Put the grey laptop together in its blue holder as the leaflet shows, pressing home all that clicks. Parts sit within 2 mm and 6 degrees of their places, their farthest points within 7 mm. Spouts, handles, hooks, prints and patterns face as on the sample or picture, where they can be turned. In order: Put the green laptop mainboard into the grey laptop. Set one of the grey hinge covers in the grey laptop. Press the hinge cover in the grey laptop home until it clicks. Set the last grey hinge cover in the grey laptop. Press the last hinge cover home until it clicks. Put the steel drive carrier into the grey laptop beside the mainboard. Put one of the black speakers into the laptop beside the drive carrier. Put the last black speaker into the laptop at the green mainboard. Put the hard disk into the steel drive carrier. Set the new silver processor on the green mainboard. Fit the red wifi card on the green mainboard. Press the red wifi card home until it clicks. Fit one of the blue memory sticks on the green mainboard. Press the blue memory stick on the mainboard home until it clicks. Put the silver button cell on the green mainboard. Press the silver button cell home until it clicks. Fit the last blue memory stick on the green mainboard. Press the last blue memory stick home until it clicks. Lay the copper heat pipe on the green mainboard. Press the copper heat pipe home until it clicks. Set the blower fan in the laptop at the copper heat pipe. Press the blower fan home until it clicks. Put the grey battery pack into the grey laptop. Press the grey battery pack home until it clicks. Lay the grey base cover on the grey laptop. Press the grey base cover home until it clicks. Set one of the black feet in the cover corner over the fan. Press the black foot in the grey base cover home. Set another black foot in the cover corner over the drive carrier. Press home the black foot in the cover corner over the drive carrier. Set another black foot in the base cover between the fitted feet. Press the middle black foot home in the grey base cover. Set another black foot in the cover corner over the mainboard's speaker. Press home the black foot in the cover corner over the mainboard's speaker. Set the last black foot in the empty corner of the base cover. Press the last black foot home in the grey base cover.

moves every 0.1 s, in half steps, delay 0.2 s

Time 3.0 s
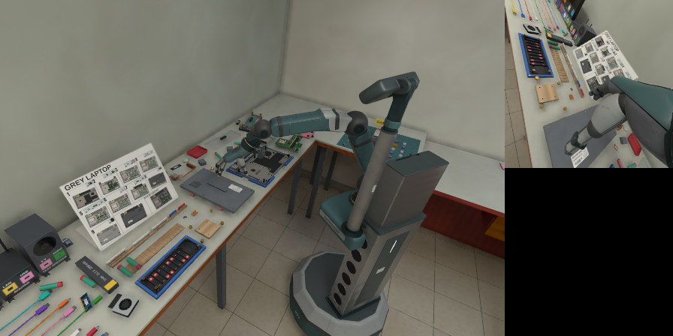C536 R488680484500600500400500494096t515488623i521606624m504606625e605621496

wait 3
Re500494500
hold
Re498486499
Re497482500
Re497478500
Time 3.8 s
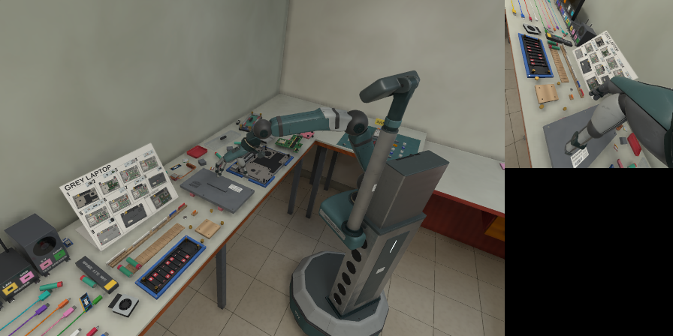C536 R488680484500600500400500494096t515488623i521606624m504606625e605620496

R502502501e497480500
Re497478500
Re496474499
R500500500e496472499
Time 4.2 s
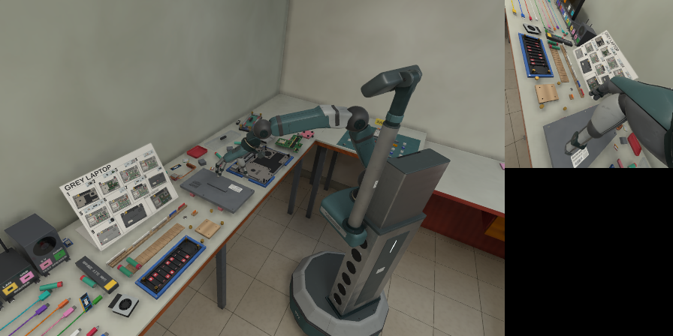C536 R488681484500600500400500494096t515488623i521606624m504606625e604616496

Re493470500
Re493468500
Re491466499
Re491466499
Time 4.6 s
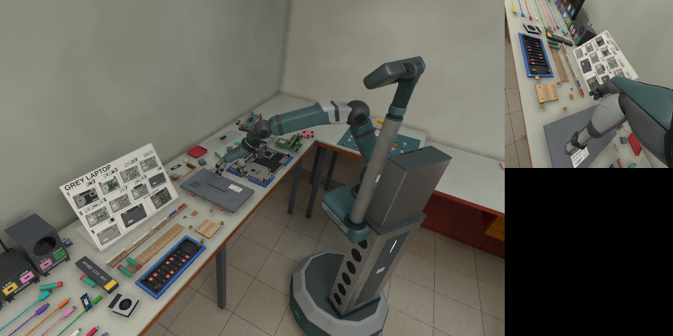C536 R488681484500600500400500494096t515488623i521606624m504606625e603610496

Re490466500
Re488466499
Re488466499
Re488466499
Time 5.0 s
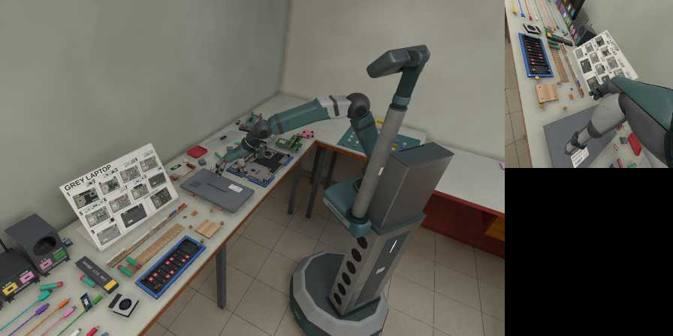C536 R488681484500600500400500494096t515488623i521606624m504606625e601603496

Re487466498
Re486466500
Re486466500
Re484468498
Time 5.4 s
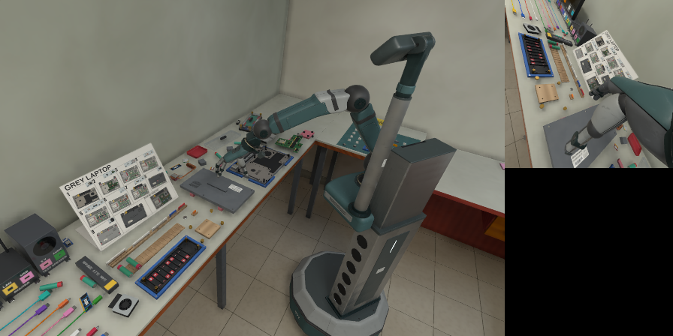C536 R488681484500600500400500494096t515488623i521606624m504606625e599596495

Re484468498
Re484468498
Re484468498
Re484470498
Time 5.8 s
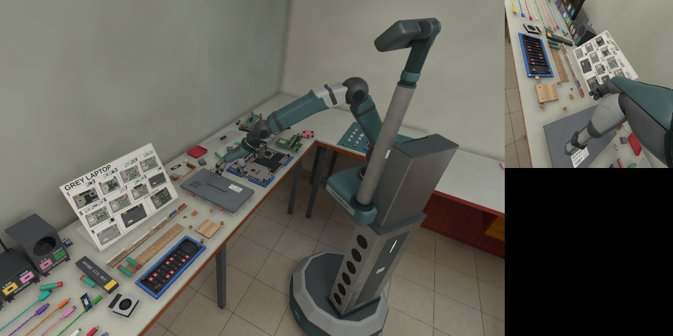C536 R488681484500600500400500494096t515488623i521606624m504606625e596589495

Re484472498
Re484472498
Re483472500
Re481472499
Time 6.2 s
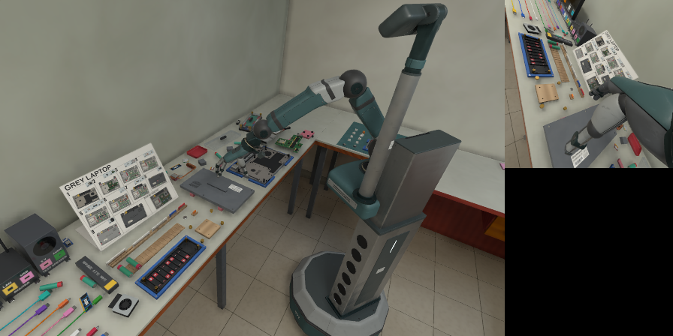C536 R488681484500600500400500494096t515488623i521606624m504606625e592582495

Re481472499
Re481472499
Re481474499
Re481476499
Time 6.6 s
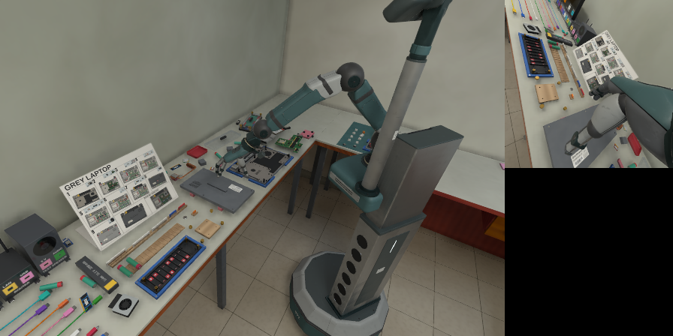C536 R488681484500600500400500494096t515488623i521606624m504606625e588576495

R500498500e481476499
Re484478498
Re486482500
Re488486499
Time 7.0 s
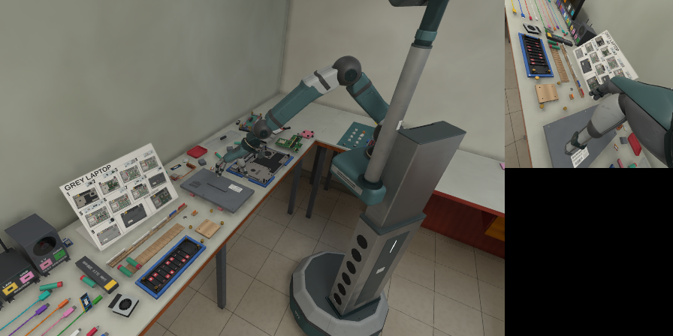C536 R488681484500600500400500494096t515488623i521606624m504606625e584571495

Re491488499
Re493490500
Re493490500
hold
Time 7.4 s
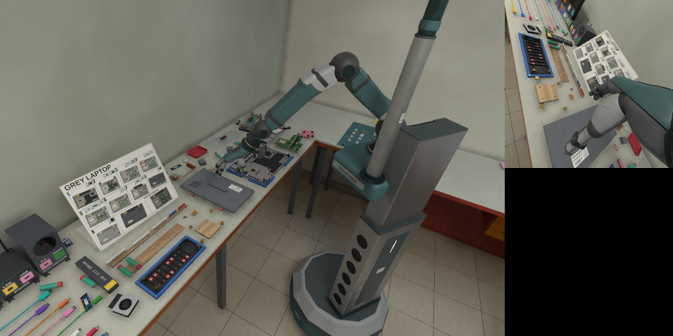C536 R488681484500600500400500494096t515488623i521606624m504606625e581568494

Re496492499
R502498501
R500496500
hold
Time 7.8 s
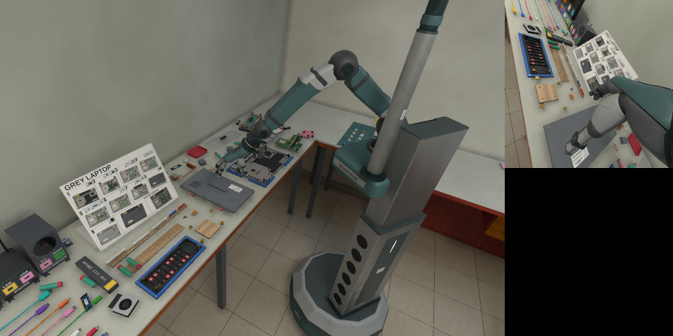C536 R488681484500600500400500494096t515488623i521606624m504606625e580567494

R500498500
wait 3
Ri498500500m500487500
Ri496500500m500461491
Ri495500500m501443468
Rm502453454
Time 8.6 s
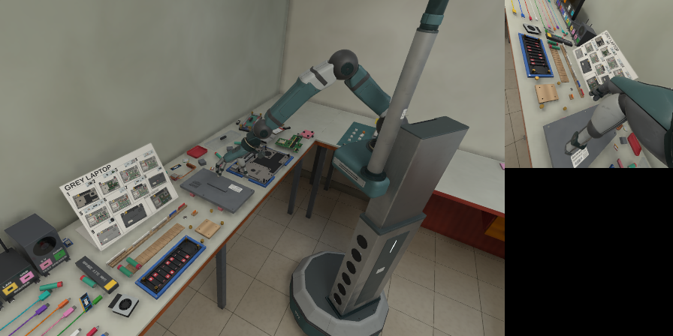C536 R488681484500600500400500494096t515488623i520606624m504599625e580566494

Ri498500500m502476459
Rm501494478
hold
hold
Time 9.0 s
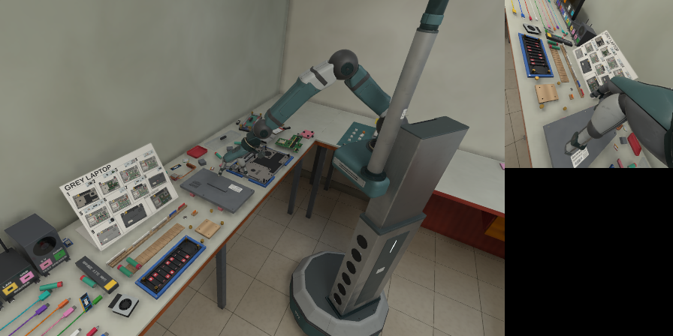C536 R488681484500600500400500494071t515488623i516604624m506544578e580566494

B500500497
B500500485
B500500467
R501500503 B500500450
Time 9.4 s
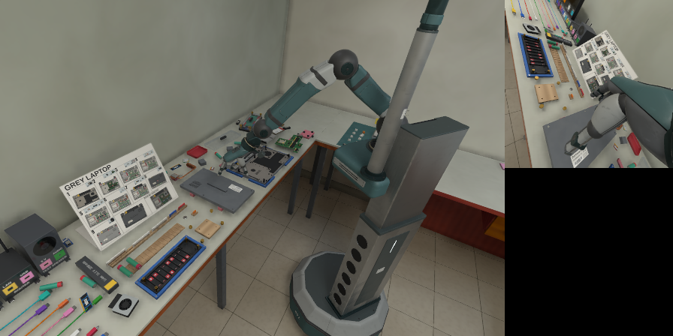C536 R488681485500600500400500494072t515488623i516605624m506544575e580566494

B500500440
R501500503 B500500439
B500500447
B500500462
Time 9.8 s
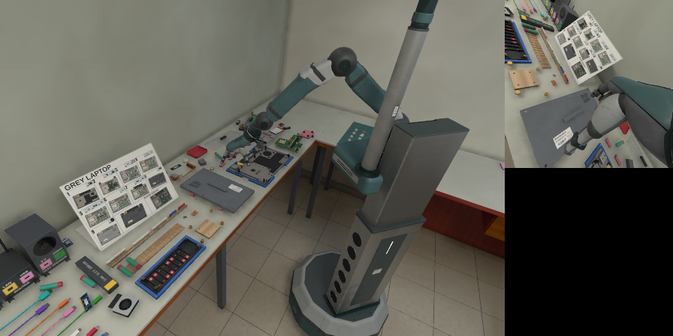C536 R490681510500600500400500509072t515488623i516605624m506544575e582566503

R501498498 B500500482
B504500492
R500498496 B513500489
R499500502 B525500477
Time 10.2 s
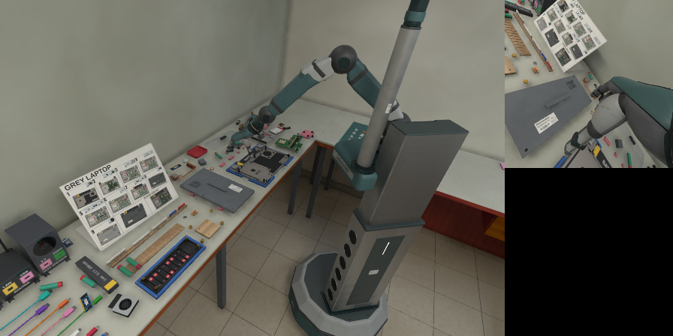C536 R493680525500600500402500519072t515488623i516605624m506544575e584566511

R501502509 B537499465
B547498454
R501500503 B554497447
B560497442
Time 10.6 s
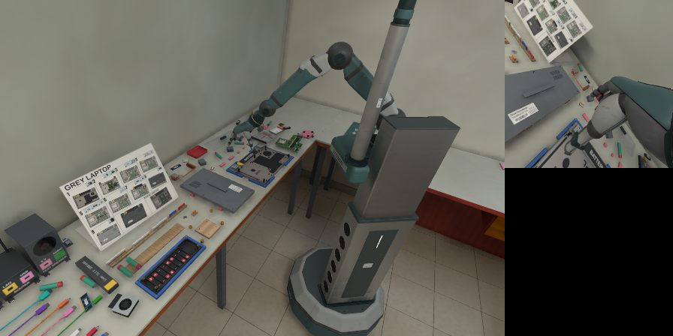C536 R495681548500600500403500526072t515488623i516605624m506544575e585566524

R501498502 B565496439
B568496435
B568496435
B566496437
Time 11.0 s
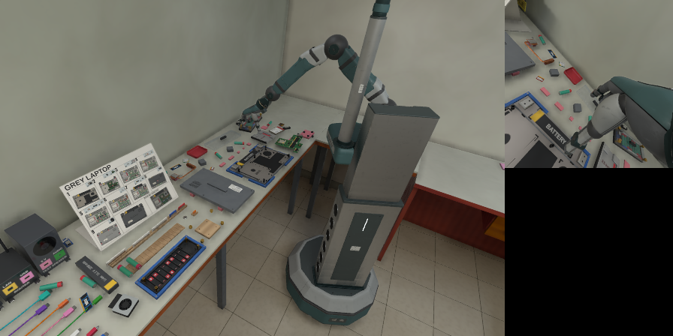C536 R506680601500600500410500543072t515488623i516605624m506544575e590566560

B563496440
B557497445
B550497453
R500498496 B541498461
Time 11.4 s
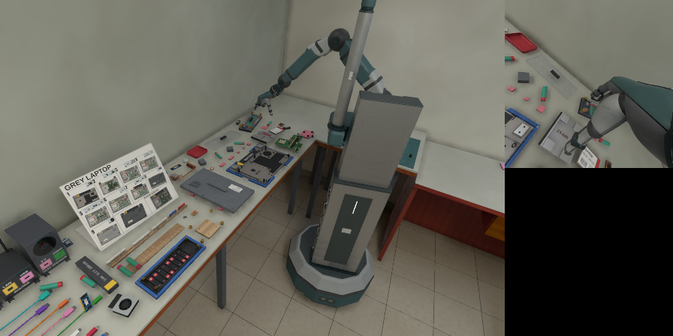C536 R528681653500600500419500559072t515488623i516605624m506544575e603566598

B530499472
B519499483
R497500494
hold
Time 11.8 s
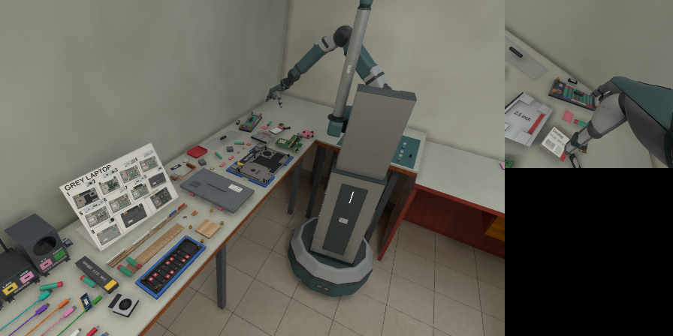C536 R544681681500600500426500567072t515488623i516605624m506544575e614566621

hold
hold
hold
hold
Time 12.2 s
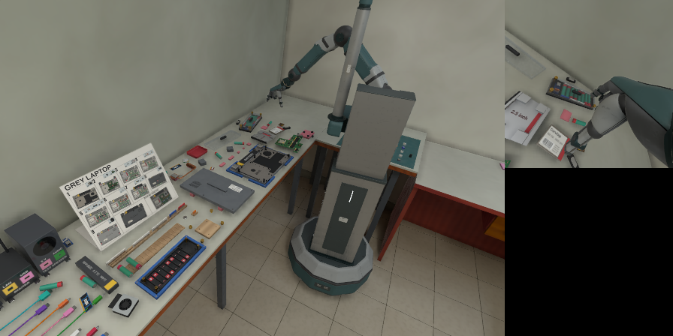C536 R544681681500600500426500567072t515488623i516605624m506544575e615566623

hold
R513512483502496500500t500505501i499495501
R528526466504492497500t500511501i499489501
R543538447505490495500t500514501i500487501
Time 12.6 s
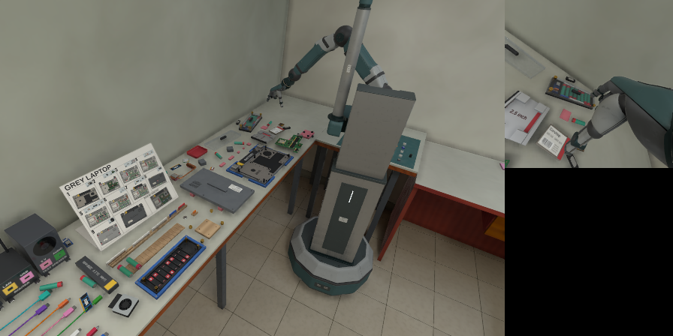C536 R545681682500600500426500567071t515488623i516605624m506544575e615566623

R551546436505486495500t500512498i500487495
R554552429507486495500t500511493i500487488
R556554429507484495500t500513484i501487483
R556552429507484495500t500510484i501490487
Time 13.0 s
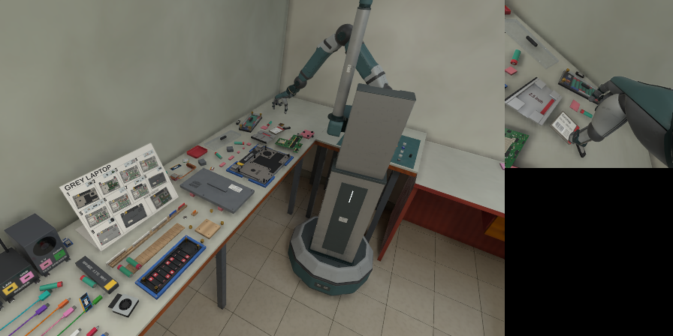C536 R554689670503600504420500561047t516504623i515588623m506544575e616564621

R556552429507484495500t501509489i501497494
R556554429507484495500t500504495i500497498
R554554429507484495500t500503499
R551556434505484495500t500502499m500500499
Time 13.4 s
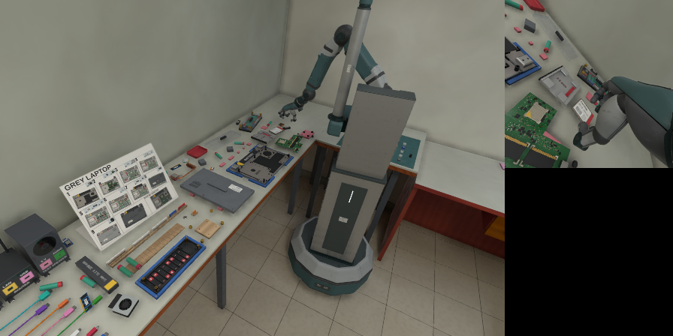C536 R566701656505599510414499551028t516517607i516576608m506544575e614565620

R546556443505486495500t500501500
R531548460504490497500
R516536477502494500500
R508522488m500500501
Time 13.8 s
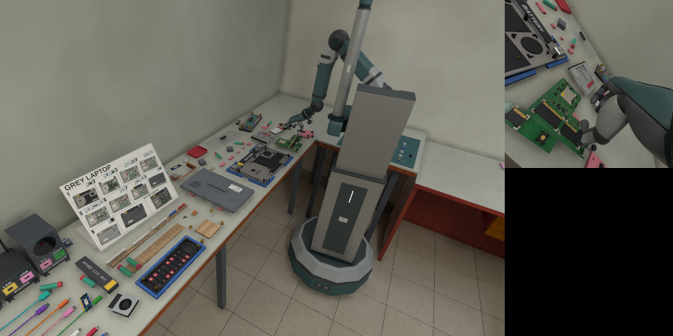C536 R577712643507599516409500541025t516519606i516574607m506544574e609571621

hold
R500500500
hold
hold
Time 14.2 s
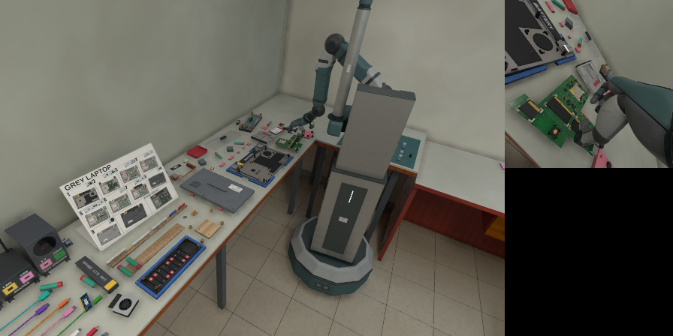C536 R578716641507598517408500539025t516519606i516574607m506544575e606576622

hold
R505524503502500500500t500499500i500501500
R507548507
R508556509502498498500
R507548507502498498500
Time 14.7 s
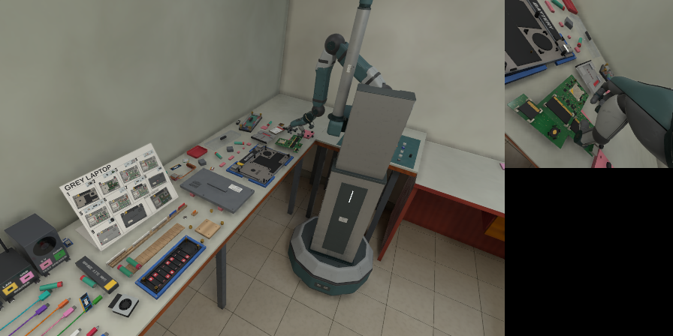C536 R578718641507598517408500539025t516519606i516574607m506544575e605577623

R505538503
R502530502
R500526502
R502524500
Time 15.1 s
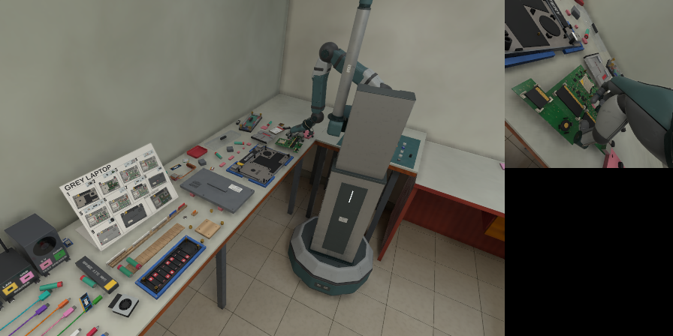C536 R580728643508598518408500539026t516518606i516575607m506544575e601588627

R500514500
R502508500500500500500i500501501
Ri500501502
hold
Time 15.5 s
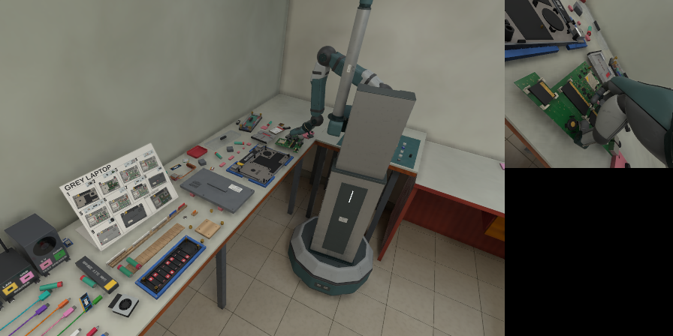C536 R580732643508598518408500539025t516519606i516575606m506544575e600592628

Rt501505500i500496502
R502508500
Ri500496501
Rt500498500i500496501
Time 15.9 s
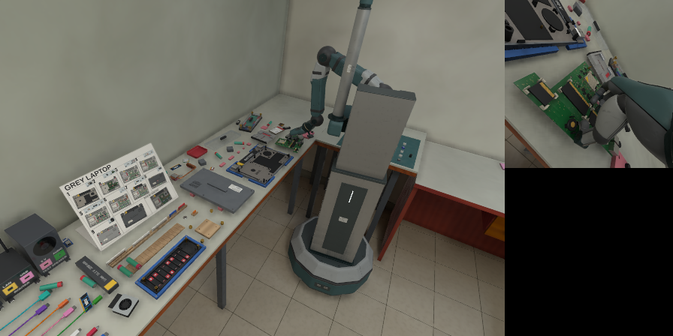C536 R579732643507598519408499539023t516520606i517573607m506544575e600592628

Rt500497500i500496501
Ri500496501
Ri500496501
Ri500496501
hold
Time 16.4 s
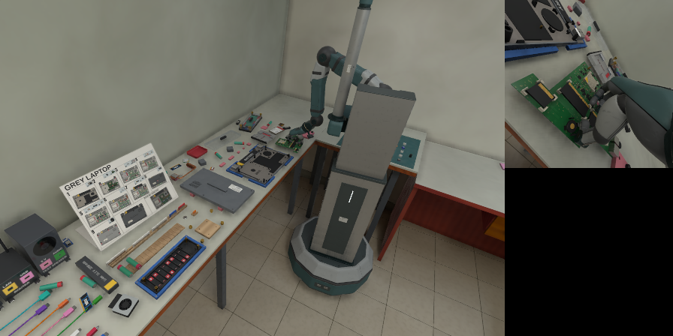C536 R579732643507598519408499539021t516520606i517568606m506544575e600592628

Ri500497502
Rt501501500i500499501m500500499
Rt501507499i501495499m500500497
Rt501513497i501490496
Rt501513497i502489496m500500497
Rt501513496i502486495m500500497
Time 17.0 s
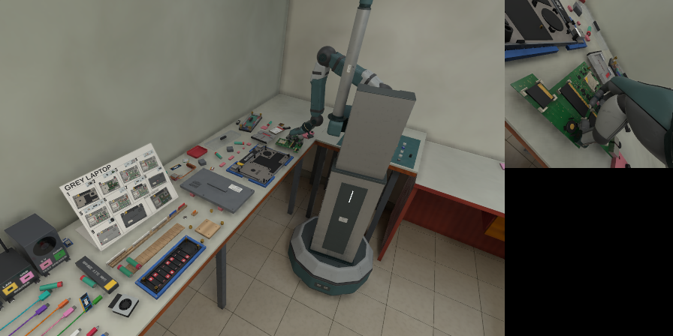C536 R579732643507598519408499539019t516521606i518566606m506544573e600592628

Rm500500497
Rm500500497
Rm500500497
hold
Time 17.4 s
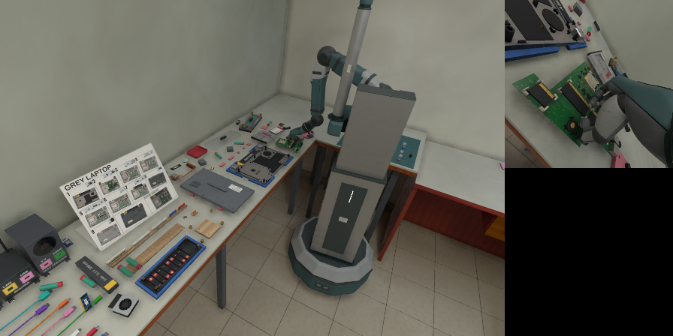C536 R580732643507598518408500539017t516523606i517567607m506544570e600592628

Rm500500497
R502500502
R502490502m500500497
R500474502
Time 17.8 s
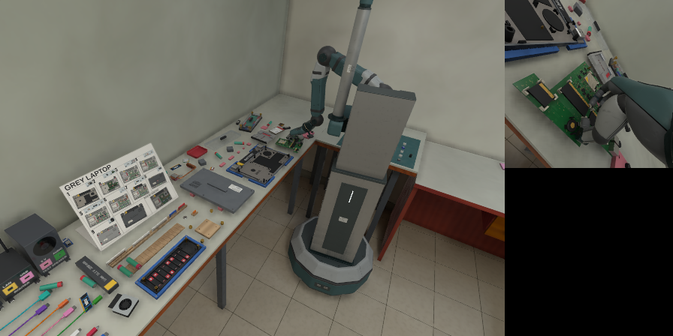C536 R580732643507598518408500539017t516523607i517567607m506544566e600592628

R500452502t500508497i502488495m500501498
R502428500t500503498i502492496
R500412500t500504498i502491496m500501499
R500422500t500506497i502490495
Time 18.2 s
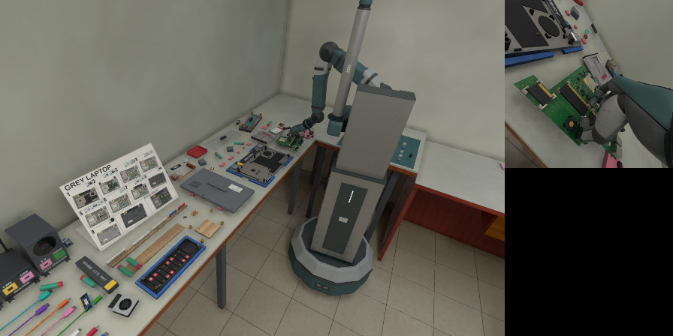C536 R580725643508598518408500539017t517524607i517567608m506544563e602586627

R500444500t500507496i502488494
R500472500t500509496i502487493
R500490500t500510495i503486492
Rt500512495i503484492
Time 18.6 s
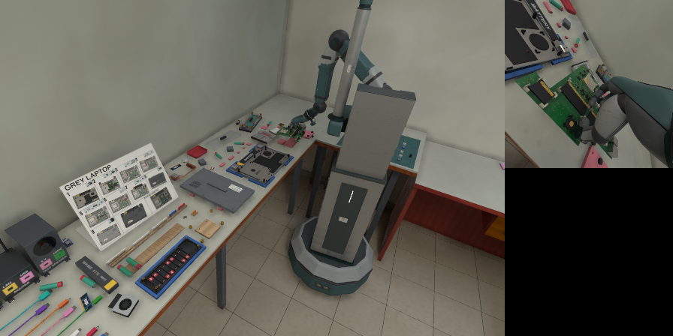C536 R580711643508598519408500539017t517524607i518567608m506545562e609571621

hold
B499500500
B494500500
B483500498
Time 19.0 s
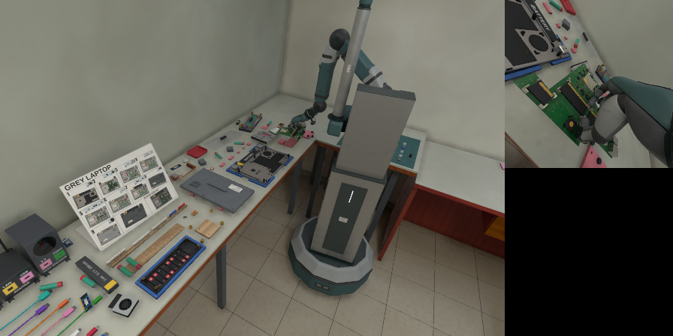C536 R580710643508598518408500539017t517524607i518566608m506545562e610570621

B470500494
B458501488
B449501485
B442502485
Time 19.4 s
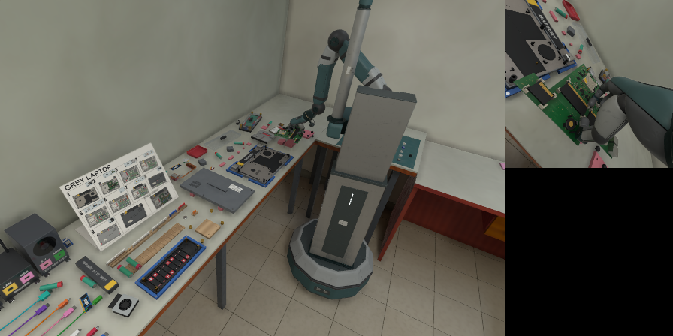C536 R576710634508598518407500538017t517524608i518566608m506545562e607570614

B437502486
B434502488
B434502489
B438503490
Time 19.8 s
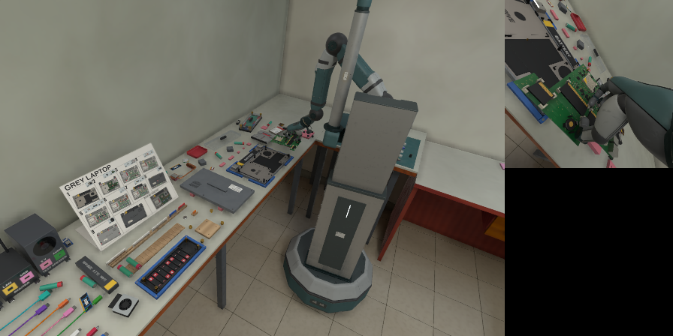C536 R569710612508598518408500540017t517524608i518566608m506545562e599570593

B442503492
B450502495
B459502498
B470502499
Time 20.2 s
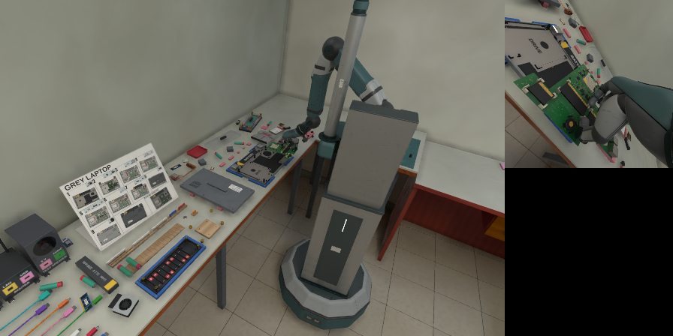C536 R561710591509598518410500543017t517524608i518566608m506545562e591570570

B483502501
hold
hold
hold
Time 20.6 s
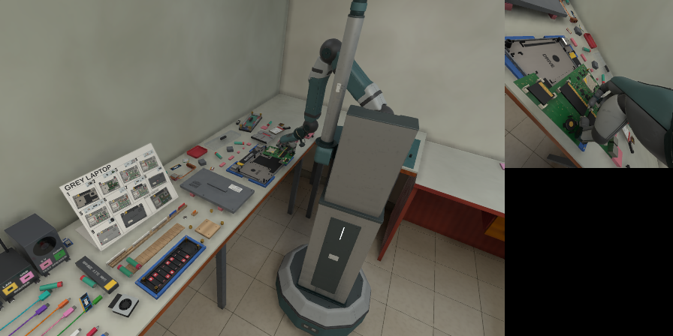C536 R557710581509598518410500543017t517524608i518566608m506545562e586570558

hold
hold
hold
hold
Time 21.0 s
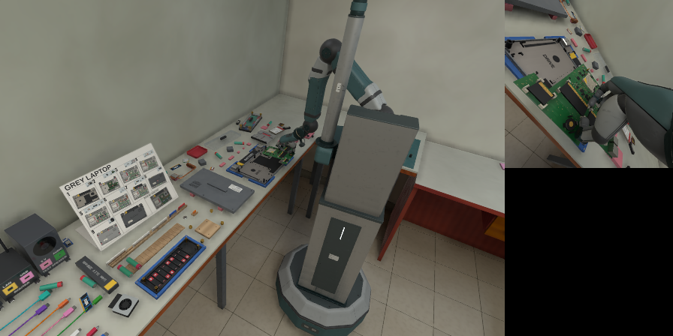C536 R557710581509598518410500543017t517524608i518566608m506545562e585570558

R484500510499502502500 B500500500
R466504520499504504500
R448520531499504506500
R442538534497504507500t499512495i503484491
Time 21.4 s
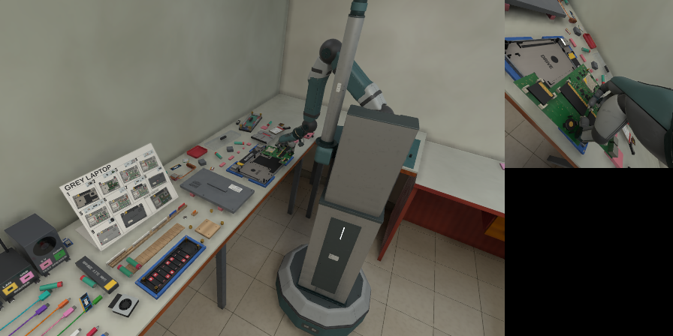C536 R554711583508598517410499544017t517524608i518566608m506545562e585570558

R455554527499504506500
R475564516
R491556506500502502500
R498540500
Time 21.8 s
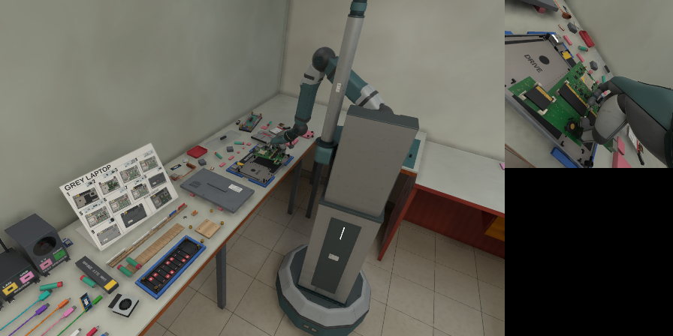C536 R544720589505599516412496547017t516524608i520566609m506545562e580579561

R500518498
R501504498500500502500
hold
hold
